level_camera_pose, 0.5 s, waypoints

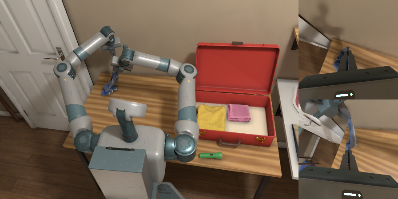R -329 1016 1254, -45 76 47, 87 50 3, 3. L -363 1014 1435, -9 90 42, 97 -2 24, 5. Base. Camera 2050, -8 72 69, 99 11 0
R418754564455576547587550503003 L409754609491590542597498524005 B500500500

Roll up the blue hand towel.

R428745560462576553592527527005 L409745603494588547590484541006
